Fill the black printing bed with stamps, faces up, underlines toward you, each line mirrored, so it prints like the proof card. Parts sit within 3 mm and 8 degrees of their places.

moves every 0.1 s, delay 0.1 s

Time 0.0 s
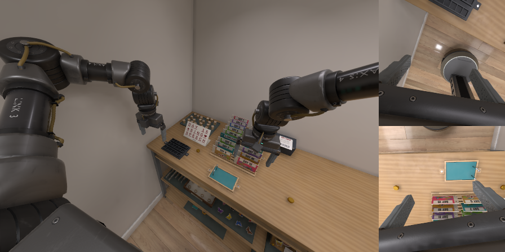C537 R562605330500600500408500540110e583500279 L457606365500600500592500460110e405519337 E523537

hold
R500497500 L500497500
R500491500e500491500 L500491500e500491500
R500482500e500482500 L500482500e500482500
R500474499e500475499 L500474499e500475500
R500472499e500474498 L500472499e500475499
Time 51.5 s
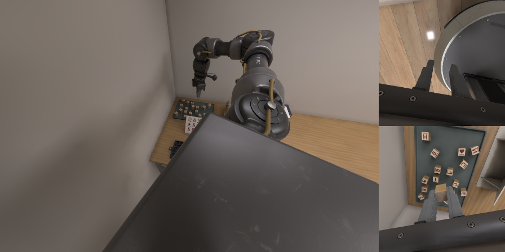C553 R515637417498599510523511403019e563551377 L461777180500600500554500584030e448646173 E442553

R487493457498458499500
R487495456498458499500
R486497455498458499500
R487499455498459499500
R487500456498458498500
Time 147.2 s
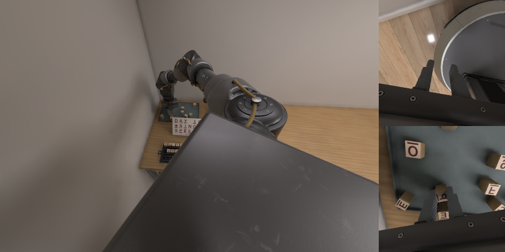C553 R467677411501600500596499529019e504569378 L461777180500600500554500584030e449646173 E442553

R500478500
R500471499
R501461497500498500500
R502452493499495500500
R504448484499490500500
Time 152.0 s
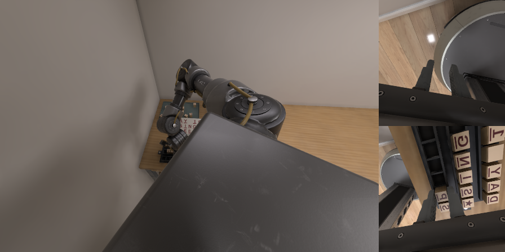C553 R487675322500600500507500600029e502576375 L461777180500600500554500584030e449646172 E442553

hold
hold
R500490500500500500503
R500479500
R499464501499500500500
R499455503498499500500
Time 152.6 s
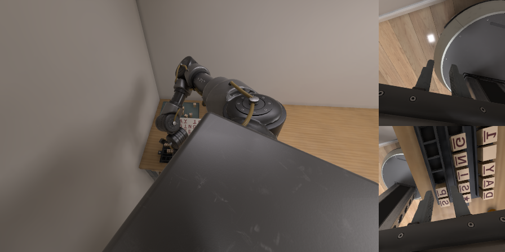C553 R487670322500600500507500600033e501574376 L461777180500600500554500584030e448646172 E442553

R498446508497498500500
R498445513497497499500e519449511
R496445520496497499500e532446511 Le501500500
R494448526496497500500e543451509
R493454533496497500500
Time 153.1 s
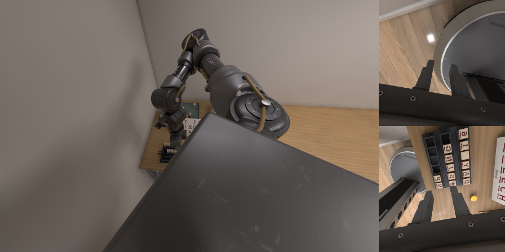C553 R486645328500600494503506600033e509552380 L461777180500600500554500584030e450646173 E442553

R490459540496496500500
R488467548496496499500
R487475552496497500500
R487484554496497500500
R486490557496497500500
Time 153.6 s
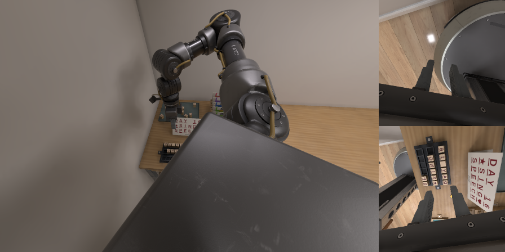C553 R481627350500599487498513599033e531539382 L461777180500600500554500584030e449646172 E442553

R485496558496497500500e498496499
R486501558497497499500
R486507557497497499500
R486514556497497500500
R487524552497497500500
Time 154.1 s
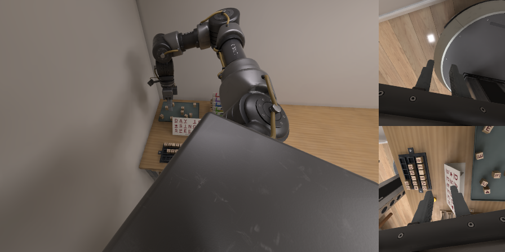C553 R474627378502598480493520598033e531538382 L461777180500600500554500584030e449646173 E442553

R488532548497496500500
R490542541497496499500
R492549534497496499500
R494554524497497499500
R496556516498497499500
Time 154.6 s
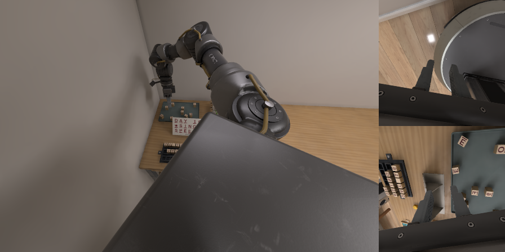C553 R469645399504596473488527595033e511547381 L461777180500600500554500584030e449646172 E442553

R498552509499498499500e466547486
R500544504499498500500e475544486
R500530501500499500500e485531490
R500518500e492517494
R500507499e498508497
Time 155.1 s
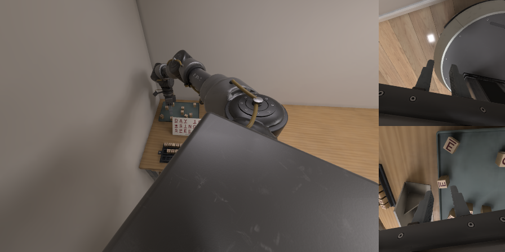C553 R468665402505595470485530594033e495567375 L461777180500600500554500584030e449646172 E442553

R501503499e500503499
hold
hold
hold
R500502496
R501504492
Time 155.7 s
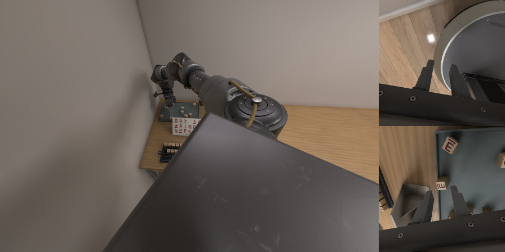C553 R468667402505595471485530594033e495570374 L461777180500600500554500584030e449646173 E442553

R502507491
R502511494
R501518497
R500523499
R499518500
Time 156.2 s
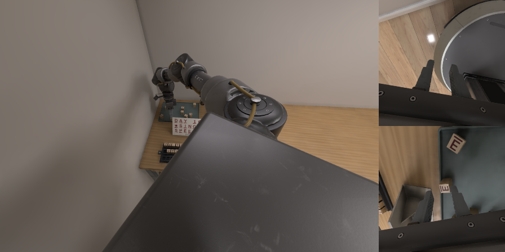C553 R469671400505596471485530594033e497572375 L461777180500600500554500584030e449646173 E442553

R500510500500500500476
R500503500
hold
R500500500
hold
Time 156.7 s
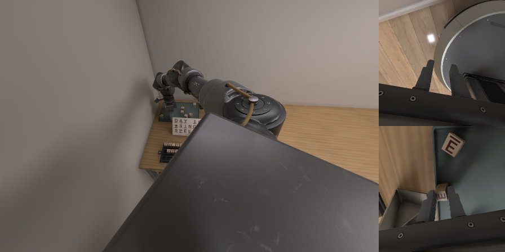C553 R469676400505596471485529594019e494576372 L461777180500600500554500584030e449646173 E442553

hold
hold
hold
R500495500
R500487500
R500478500
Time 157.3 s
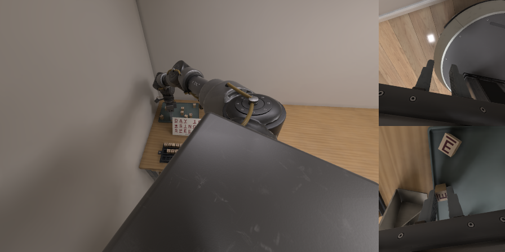C553 R469676399505595471485530594019e494576373 L461777180500600500554500584030e449646173 E442553

R500471499
R500460498501501500500
R500450497501502500500
R501444493502502501500
R503443489503503501500
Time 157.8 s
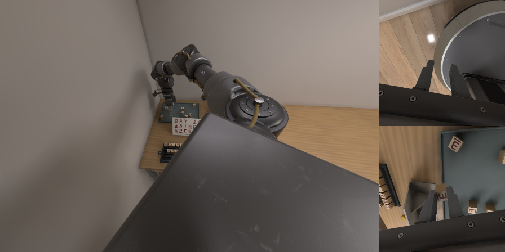C553 R469659399505596472486528595019e504562378 L461777180500600500554500584030e449646173 E442553

R504444482504503500500e537461507
R504446476503503500500e534463505
R505451467503503500500e533465502
R506458460503503500500e530471500
R508467453503503500500e527479499
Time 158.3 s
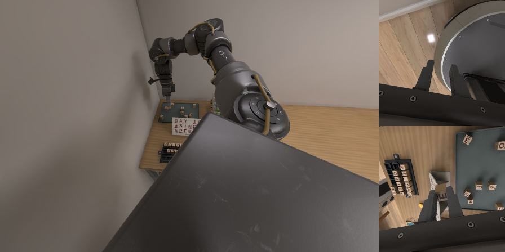C553 R470633390502598478491522597019e522543382 L461777180500600500554500584030e449646173 E442553

R509475449503503500500e522482498
R509483444503503500500e516486498
R509491442503503500500e507491498
R509498440503503499500
R509504441503503499500
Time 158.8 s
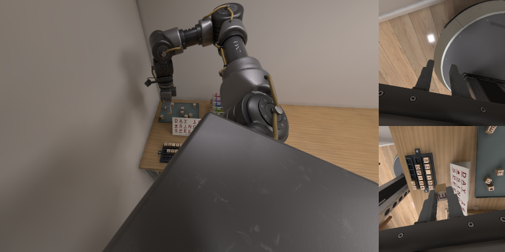C553 R474621365500599485496515599019e532535381 L461777180500600500554500584030e449646173 E442553

R509512442503503500500
R510519444502503500500
R508528448502503500500
R507536454503503500500
R506545462504503500500
